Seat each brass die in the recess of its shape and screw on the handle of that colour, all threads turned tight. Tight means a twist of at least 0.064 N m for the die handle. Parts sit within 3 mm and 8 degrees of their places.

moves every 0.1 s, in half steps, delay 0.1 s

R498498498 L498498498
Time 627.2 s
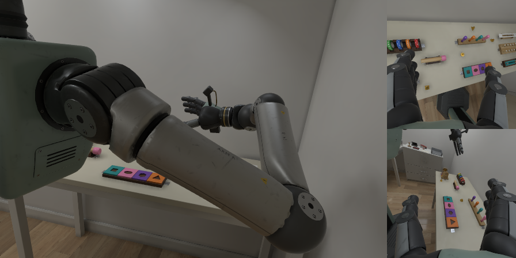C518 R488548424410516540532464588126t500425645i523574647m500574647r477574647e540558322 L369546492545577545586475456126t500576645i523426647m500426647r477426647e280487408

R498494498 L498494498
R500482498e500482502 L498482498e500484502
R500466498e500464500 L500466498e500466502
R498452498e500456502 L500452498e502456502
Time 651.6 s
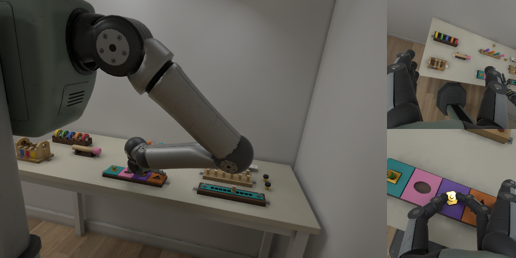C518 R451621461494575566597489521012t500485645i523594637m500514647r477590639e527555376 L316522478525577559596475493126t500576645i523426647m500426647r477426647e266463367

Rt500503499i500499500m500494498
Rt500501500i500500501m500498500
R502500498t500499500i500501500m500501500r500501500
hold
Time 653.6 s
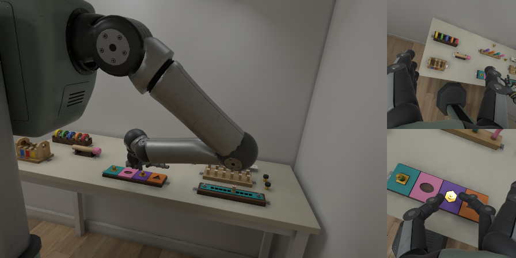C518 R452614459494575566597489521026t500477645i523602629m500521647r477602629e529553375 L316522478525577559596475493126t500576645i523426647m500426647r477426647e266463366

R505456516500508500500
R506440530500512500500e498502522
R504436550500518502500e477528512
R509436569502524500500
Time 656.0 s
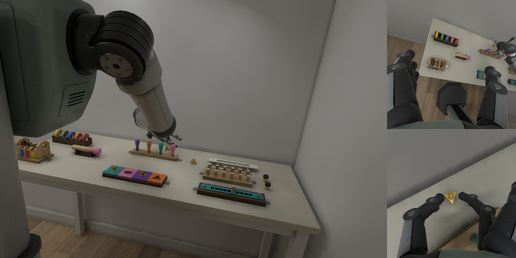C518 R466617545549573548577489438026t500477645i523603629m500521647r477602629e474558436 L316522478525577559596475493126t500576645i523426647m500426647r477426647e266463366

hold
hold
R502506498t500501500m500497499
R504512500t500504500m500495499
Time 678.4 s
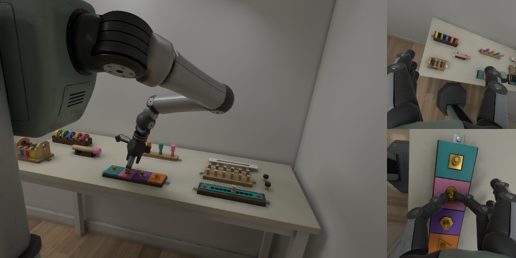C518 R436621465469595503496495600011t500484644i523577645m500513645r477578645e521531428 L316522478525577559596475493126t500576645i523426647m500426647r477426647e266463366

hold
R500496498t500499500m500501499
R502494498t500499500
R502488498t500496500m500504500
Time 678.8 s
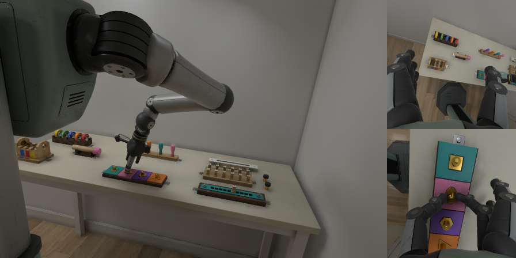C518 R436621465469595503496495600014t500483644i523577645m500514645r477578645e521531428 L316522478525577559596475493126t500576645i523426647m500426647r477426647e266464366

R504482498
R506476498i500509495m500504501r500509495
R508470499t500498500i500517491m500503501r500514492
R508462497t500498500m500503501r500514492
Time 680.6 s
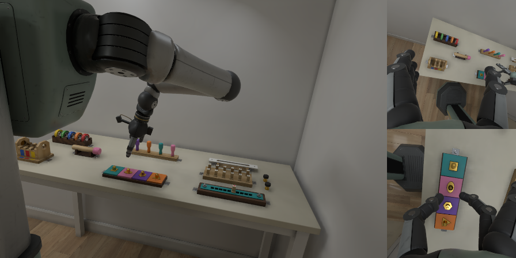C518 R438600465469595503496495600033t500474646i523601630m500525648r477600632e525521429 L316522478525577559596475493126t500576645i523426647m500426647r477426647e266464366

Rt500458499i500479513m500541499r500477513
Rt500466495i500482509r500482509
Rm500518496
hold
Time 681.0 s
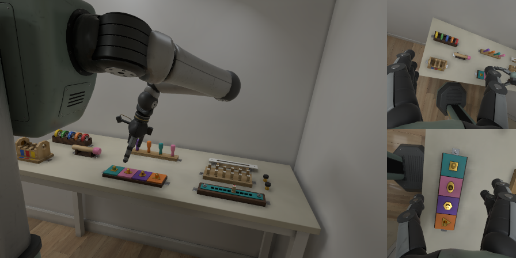C518 R438601465469595503496495600118t500431647i523577645m500567649r477576646e525521429 L316522478525577559596475493126t500576645i523426647m500426647r477426647e266464366

hold
R504498502502494500500t500499499i500498500m500500499r500497500
R506496506502488500500t500504499i500495500m500495499r500494500
R507494513504480500500t500508500i500492500m500492500r500492500
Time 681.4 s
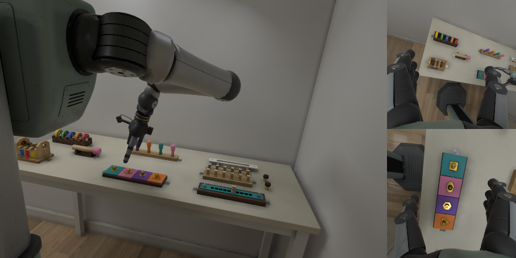C518 R438600465469595503493495600126t500427645i523573647m500572647r477572647e525521429 L316522478525577559596475493126t500576645i523426647m500426647r477426647e266464366

R511494519504470498500t500510500i500490500m500490500r500491500
R513494521506464498500t500510500i500489500m500490500r500490500
R510492523506464498500t500508500i500489500m500489500r500489500
R512492523506464496500t500506500i500489500m500489500r500489500
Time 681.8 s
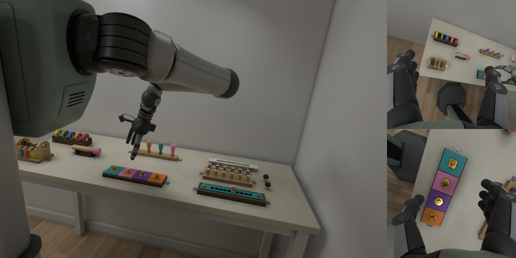C518 R440599470469595500471491595104t500438645i523560647m500560647r477560647e524519431 L316522478525577559596475493126t500576645i523426647m500426647r477426647e266464366

R512492523506462496500t500506500i500489500m500489500r500489500
R512492523506462498500t500506500i500489500m500489500r500489500
R512494523506462498500t500507500i500489500m500489500r500488500e484472523
R512496523506464498500t500508499i500488500m500489500r500488500e484462525
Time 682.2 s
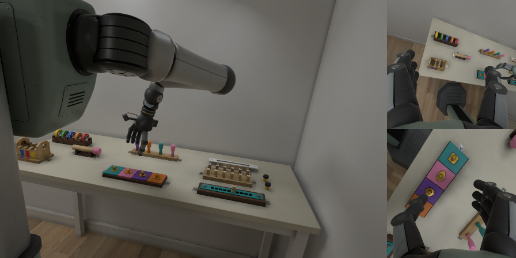C518 R443598475471596495445488583085t500444646i523547647m500547647r477547647e521516434 L316522478525577559596475493126t500576645i523426647m500426647r477426647e266464366

R512496525506464498500t500509499i500488500m500488500r500488500e482470523
R512498523506464496500t500510500i500488500m500488500r500488500
R512498523506462496500t500510500i500488500m500488500r500488500e478476522
R512500523506462498500t500510500i500495500m500495500r500495500e478468524
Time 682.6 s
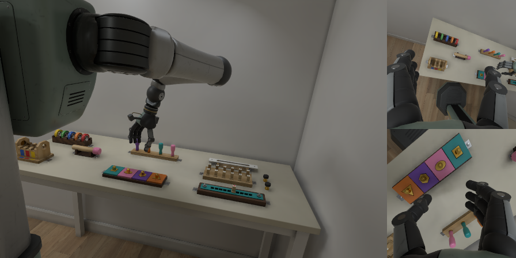C518 R445598481475596492425486564062t500453645i523533647m500533647r477533647e518510439 L316522478525577559596475493126t500576645i523426647m500426647r477426647e266463366

R512498525506462498500t500510500i500495500m500495500r500495500e476472522
R512498523506464498500t500511500i500496500m500496500r500496500
R512498525506464498500t500511500
R512500523506464496500t500502500r500498500
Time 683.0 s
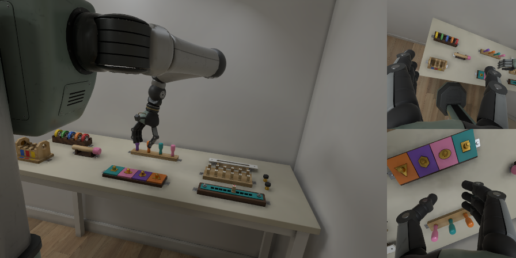C518 R448598486478597490410484540044t500465645i523527647m500527647r477526647e513505443 L316522478525577559596475493126t500576645i523426647m500426647r477426647e266463366

R512498523506462496500t500504499i500496499m500496499r500497499
R512498523506462498500t500503500i500499500m500499500r500499500
R513498521506464498500t500505500
R512498523506462496500t500501500m500501500
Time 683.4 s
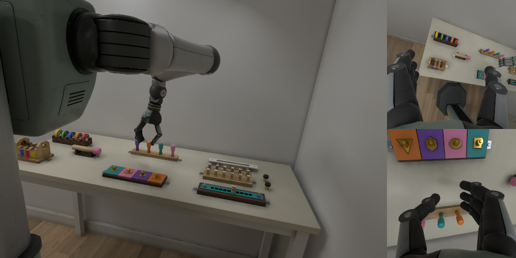C518 R450598492483598488402484512037t500469645i523524646m500524647r477524646e508502447 L316522478525577559596475493126t500576645i523426647m500426647r477426647e266463366

R512498523506462496500t500504499i500499499m500499499r500498499
R512498523508462499500t500502500i500501500m500501500r500501500
R514500523508462499500t500502500i500501500r500501500
R512498523506464498500
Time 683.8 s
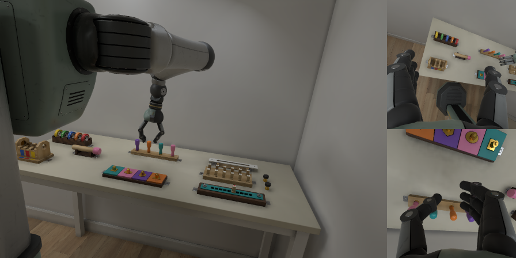C518 R453598497487599489402486483034t500472645i523524646m500524646r477524646e504500449 L316522478525577559596475493126t500576645i523426647m500426647r477426647e266463366

R512498523506464496500e475484516
R512498523506462496500e471482514
R512498523506462498500
R512498523506464498500
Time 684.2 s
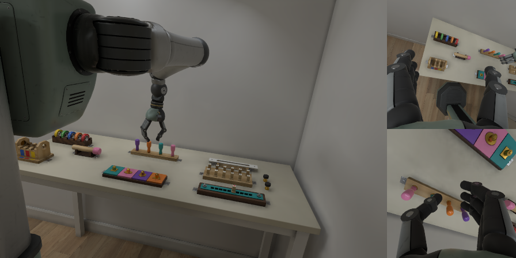C518 R455598503492599490411489456034t500473645i523525646m500525647r477525646e499497452 L316522478525577559596475493126t500576645i523426647m500426647r477426647e266463366

R515502521506464498500
R514504523506462498500
R514506525506462496500
R514510525506462496500
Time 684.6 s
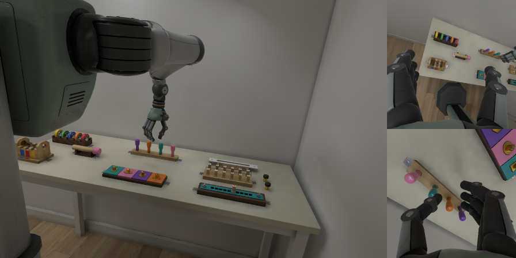C518 R458599508495600492426491433034t500473645i523525646m500525647r477525646e494495454 L316522478525577559596475493126t500576645i523426647m500426647r477426647e266463366

R512512523508464499500
R512514523508464499500
R514514523506462498500
R514514523506464498500
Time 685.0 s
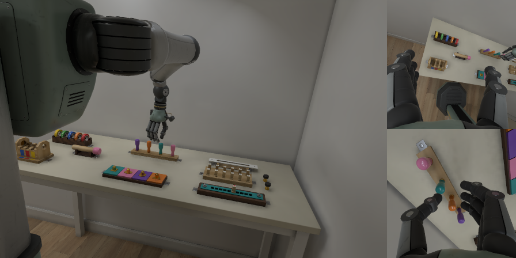C518 R461602514498600496448496415034t500473645i523525646m500525647r477525646e491495455 L316522478525577559596475493126t500576645i523426647m500426647r477426647e266463366

R513514521506468496500
R509510515504476498500
R507504509504484500500
R506502502502492500500
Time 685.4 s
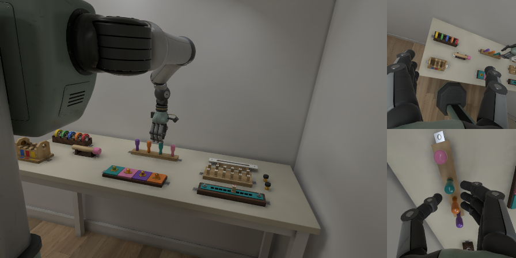C518 R463605519500600499467499406034t500473645i523525646m500525647r477525646e487497457 L316522478525577559596475493126t500576645i523426647m500426647r477426647e266463366

hold
hold
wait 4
R504498498
hold
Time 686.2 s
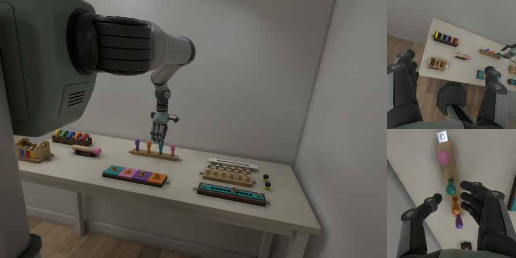C518 R463605519500600500469500405034t500473645i523525646m500525647r477525646e487497457 L316522478525577559596475493126t500576645i523426647m500426647r477426647e266463366

R502498496
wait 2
R502504498
R504512500
R504524500
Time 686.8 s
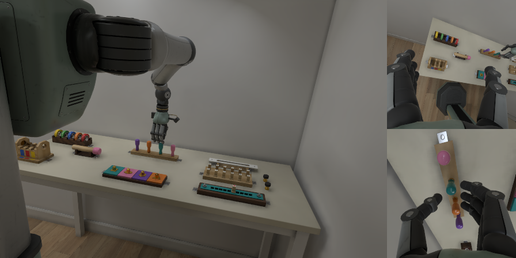C518 R463606519500600500469500405034t500473645i523525646m500525647r477525646e487497457 L316522478525577559596475493126t500576645i523426647m500426647r477426647e266463366

R502532500t500501500i500499500m500498500r500499500
R502528498t500505500i500495500m500495500r500495500
R502518498t500508500i500492500m500491500r500492500e494524502
R502508498t500511500i500489500m500493500r500490500
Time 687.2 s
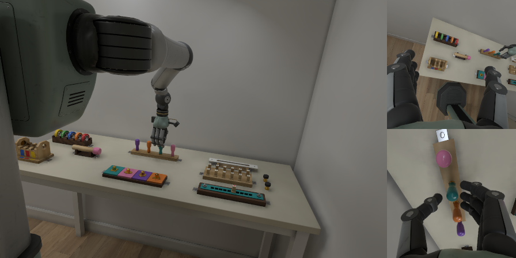C518 R464612520500600500469499405032t500474645i523524646m500523647r477524646e485501457 L316522478525577559596475493126t500576645i523426647m500426647r477426647e266463366

Rt500505500i500495500m500495500r500495500
Rt500499500i500495500m500499500r500495500
Rt500502499i500500499m500496499r500500499
Rt500506498i500499499m500495498r500499499
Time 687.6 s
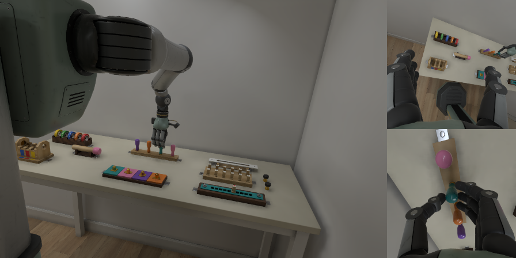C518 R464613520500600500469500405021t500480645i523515647m500519647r477516646e485503457 L316522478525577559596475493126t500576645i523426647m500426647r477426647e266464366

Rt500508497i500499499m500494498r500499499
hold
R502490496i500498500m500493498r500498500
R502482496
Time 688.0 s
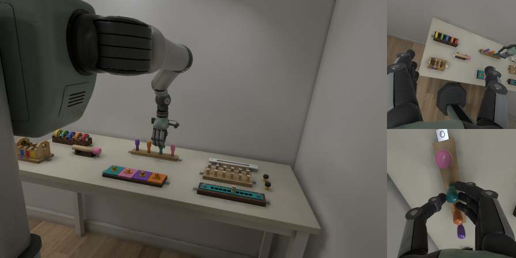C518 R464613520500600500469500405019t500482644i523514646m500519647r477514646e485503457 L316522478525577559596475493126t500576645i523426647m500426647r477426647e266464366

R500468496t500505499r500499500
R498458494500496500500m500492498
R491454485500488500500
R482460473500482500500
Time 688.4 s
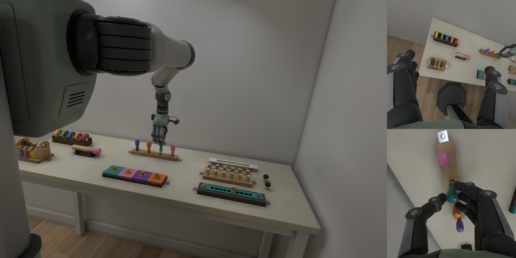C518 R463607519500600500470500405019t500482644i523513646m500519647r477513646e487499457 L316522478525577559596475493126t500576645i523426647m500426647r477426647e266464366

R473464460500474500500
R467470452500468500500
R464478449500466500500
R462488447500464500500
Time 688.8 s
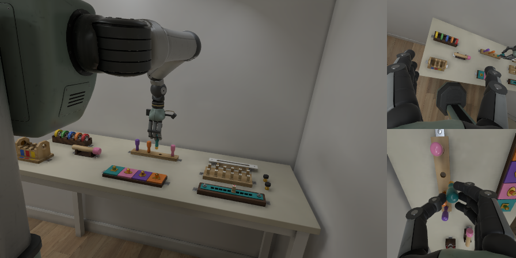C518 R458599512500600500488500401019t500482644i523513646m500519647r477513646e492491455 L316522478525577559596475493126t500576645i523426647m500426647r477426647e266464366

R460494445500464500500
R460496445500464500500
R460498443498464500500t500506498i500499500m500491497r500499500
R462500445498464500500
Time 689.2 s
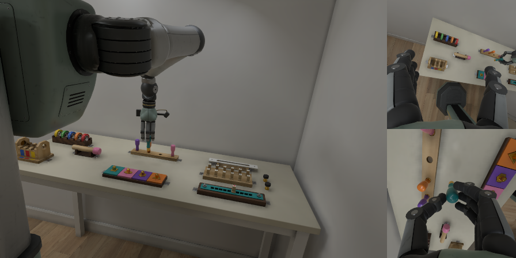C518 R449597500500600500516500401019t500482644i523513646m500519647r477513646e494487453 L316522478525577559596475493126t500576645i523426647m500426647r477426647e266464366

R460500443500464500500
R460498443500464500500
R460498443500464500500e488486503
R460500445500466502500e482486505
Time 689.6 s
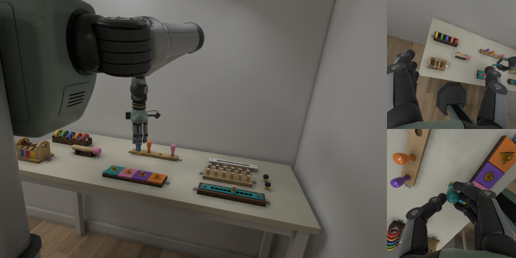C518 R440597489500600500541500409019t500482644i523512646m500519647r477512645e493485453 L316522478525577559596475493126t500576645i523426647m500426647r477426647e266464366

R460502443498466502500e479492507
R458504441500464500500
R456510441500464500500
R460512445500470500500
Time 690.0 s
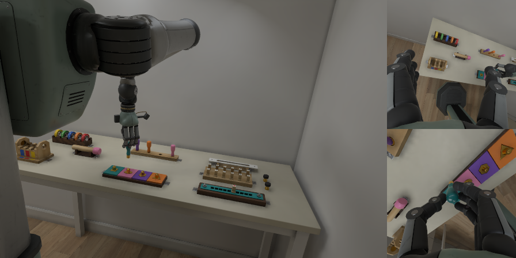C518 R431598476500600500564500423019t500482644i523512646m500519647r477512645e489483455 L316522478525577559596475493126t500576645i523426647m500426647r477426647e266463366

R469510456500476500500
R482506471500484500500
R491504483
hold
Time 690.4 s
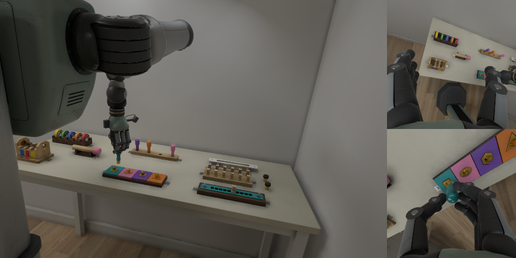C518 R424600467500600500577500436019t500482644i523512646m500519647r477512645e484484456 L316522478525577559596475493126t500576645i523426647m500426647r477426647e266463366

hold
hold
R498498500
R494500502t500505499m500490497
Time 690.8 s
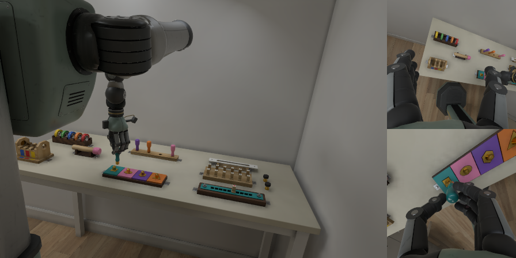C518 R424601467500600500577500437019t500482644i523512646m500519647r477512645e483484456 L316522478525577559596475493126t500576645i523426647m500426647r477426647e266463366

R490502501
R488502503
R490504501
R492506497
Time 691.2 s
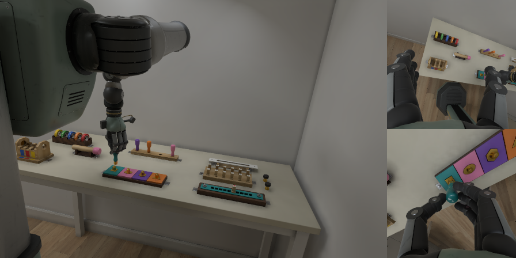C518 R421601468500600500577500437019t500482645i523512646m500519647r477512645e481485457 L316522478525577559596475493126t500576645i523426647m500426647r477426647e266463366

R496506496
R500506496
R500508496
R500508496
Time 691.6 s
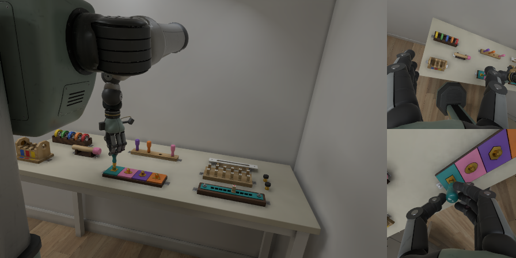C518 R420603467500600500577500437019t500482645i523512646m500519647r477512645e480486458 L316522478525577559596475493126t500576645i523426647m500426647r477426647e266463366

R500506496
hold
hold
hold
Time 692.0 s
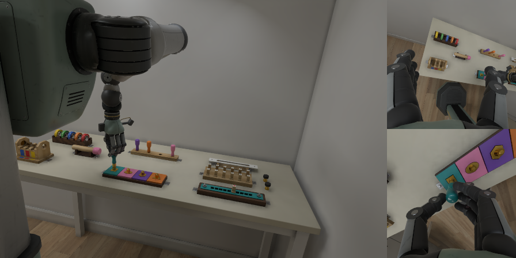C518 R420604467500600500577500437019t500482645i523512646m500518647r477512645e479487458 L316522478525577559596475493126t500576645i523426647m500426647r477426647e266463366

R502498496
R500496496
R500494496
R500492496
R500494496
hold
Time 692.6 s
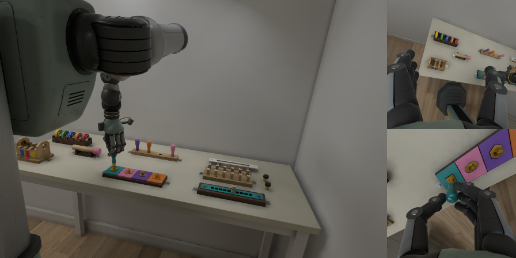C518 R420603467500600500577500437019t500482645i523512646m500518647r477512645e479487458 L316522478525577559596475493126t500576645i523426647m500426647r477426647e266463366

hold
hold
R502502498t500510496i500497499m500488496r500497499
R504506500t500513495i500496498m500486495r500496498
R504504500500502500500
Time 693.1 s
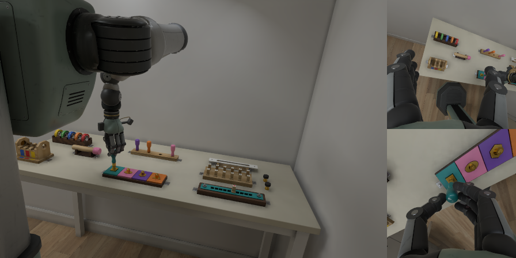C518 R420603467500600500577500437018t500482645i523511645m500518647r477512645e479487458 L316522478525577559596475493126t500576645i523426647m500426647r477426647e266463366

R502500498500514500500
R500500498500552500500i500499500r500499500
R500500500500590502500m500485495e506522500
R502502500502608502500
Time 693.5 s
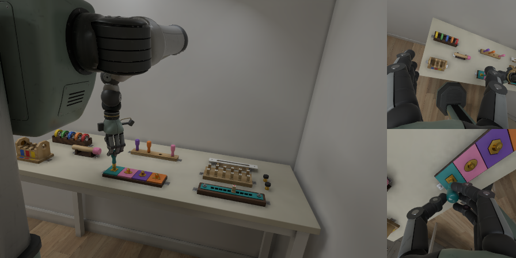C518 R420604467500600500566500424018t500484644i523508644m500519647r477509644e480489458 L316522478525577559596475493126t500576645i523426647m500426647r477426647e266463366

R502502500502610500500
R502500500500612500500t500510496
R502500502500612502500e510528499 Le502500504
R502502500500612502500
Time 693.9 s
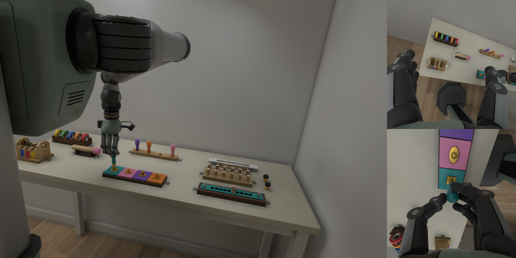C518 R419604467500600500490500401018t500484644i523508644m500519647r477508644e483495458 L316522478525577559596475493126t500576645i523426647m500426647r477426647e266463366

R504502500500614502500
R506500500500612502500e510524499
R506502498500612500500t500509497
R504502498500610500500e504516498
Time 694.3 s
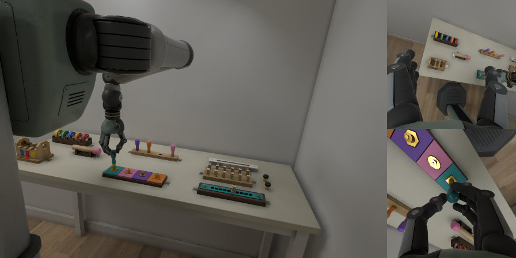C518 R420604468500600500419500441017t500484644i523508644m500519647r477508644e486500457 L316522478525577559596475493126t500576645i523426647m500426647r477426647e266463366

R504500498500612500500e500504500
R506502496500614500500e500504500
R504502494500612502500e500502500
R504500494500612502500e500500500
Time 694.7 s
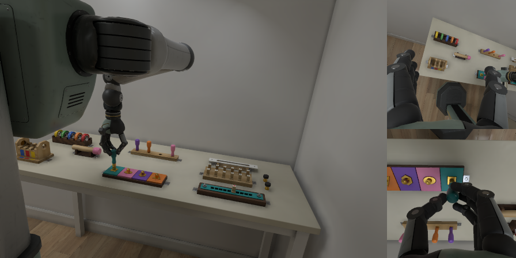C518 R421604468500600500402500520018t500483645i523508644m500519647r477508644e486502457 L316522478525577559596475493126t500576645i523426647m500426647r477426647e266464366

R504500494500612500500t500509497i500501501m500486495r500501501
R504502496500610500500e502522498
R502500496500606500500
R502500496500568500500
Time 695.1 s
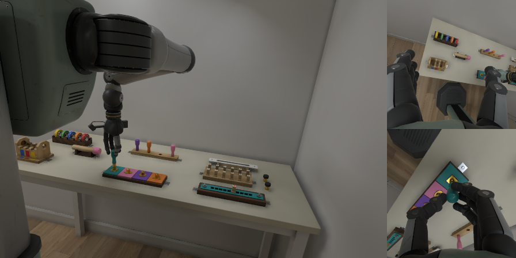C518 R421604468500600500449500586018t500483645i523509645m500519647r477509645e487504456 L316522478525577559596475493126t500576645i523426647m500426647r477426647e266463366

hold
Rt500508498
hold
Rt500506498m500490497
R500500496500500500500t500502499m500497499
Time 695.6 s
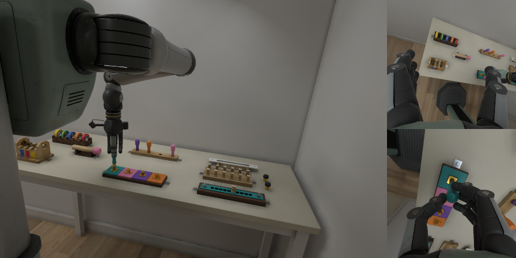C518 R421604468500600500477500597018t500483645i523509645m500519647r477509645e488506456 L316522478525577559596475493126t500576645i523426647m500426647r477426647e266463366

Rt500500499m500501500
R498502498t500499500i500501500r500501500
R498500498500490500500t500499500i500502500r500502500
R500498498500452500500t500499500m500501500e494484504
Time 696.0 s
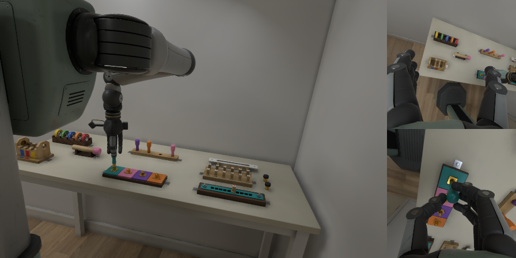C518 R421604467500600499476501597021t500482645i523509645m500521647r477510645e488506456 L316522478525577559596475493126t500576645i523426647m500426647r477426647e266463366

R500496500502412500500t500496500i500504500m500502500r500504500
R500496500500392500500t500492500i500510501m500506500r500510501
R502496498500388500500t500493500i500511501m500505499r500510501e490474505
R502498500500386500500t500496500i500509501m500502499r500509501
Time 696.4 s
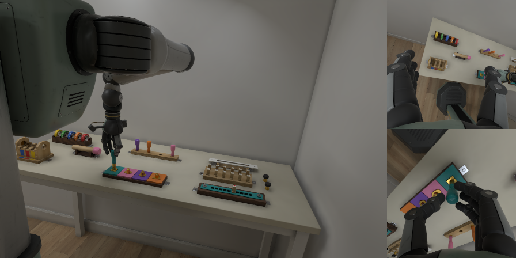C518 R420604468500600500423500564029t500477645i523516646m500524647r477516645e486503457 L316522478525577559596475493126t500576645i523426647m500426647r477426647e266463366

R500498498500388500500t500499500m500499500r500505501
R500498498500388498500m500498500e486472505
R500498498500388498500m500498500
R500498498500388500500i500501500
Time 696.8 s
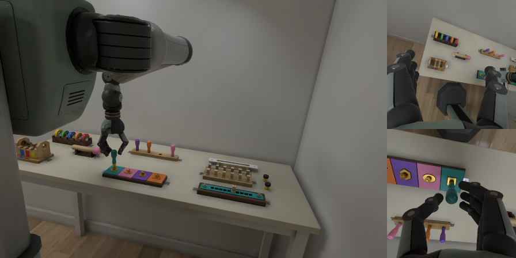C518 R420604468501600500401501484032t500475645i523522646m500524647r477522646e484497457 L316522478525577559596475493126t500576645i523426647m500426647r477426647e266463366

R502500498500390500500e488474501
R502498498502388500500
R500498498500388500500
R500496498500388498500e478470502
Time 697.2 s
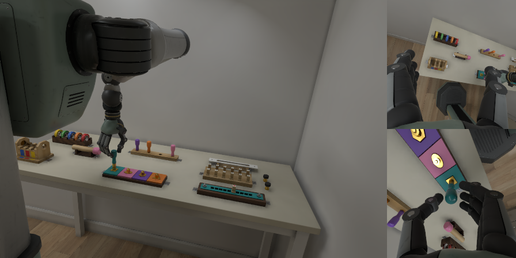C518 R420604468500600500445500416031t500475645i523523646m500524647r477523647e482491458 L316522478525577559596475493126t500576645i523426647m500426647r477426647e266463366

R500498498500388498500
R500498496500386500500
R502500496500386500500e480472499
R502498498502390500500
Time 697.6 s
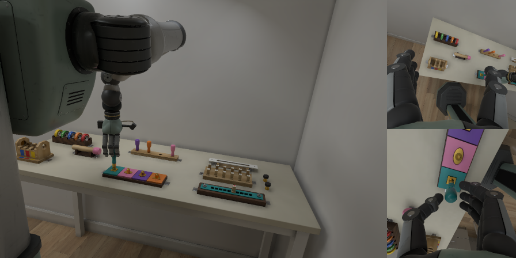C518 R420604467500600500525500403031t500475645i523523646m500524647r477523647e478485458 L316522478525577559596475493126t500576645i523426647m500426647r477426647e266463366

R502498498500390500500e484486499
R502498498500388498500e492492499
R502498498502388498500e498500500
R502500498500388500500e500498500
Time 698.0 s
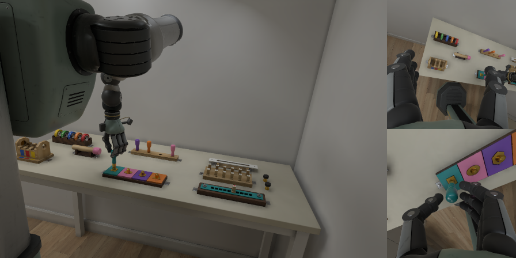C518 R420604468500600500588500453031t500475645i523523646m500524647r477523647e475481458 L316522478525577559596475493126t500576645i523426647m500426647r477426647e266463366

R502502498500388500500e498506502
R502502498500386498500e498502502
R504500496500388498500e502502500
R504500498500390500500e498500500
